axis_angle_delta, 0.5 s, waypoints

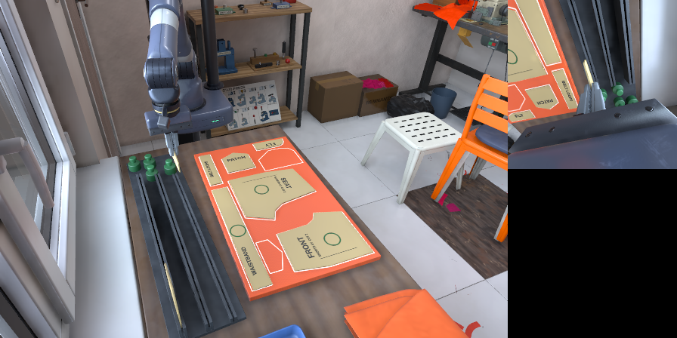R 569 -137 890, 0 -1 -100, 4 -100 1, 2. Base. Camera 1413 -226 1450, -74 29 -61, 36 93 0

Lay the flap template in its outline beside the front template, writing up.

position: 0.0 0.0 1.5; rotation: 0.45 0.89 -0.09 0.1; gripper: 0.0
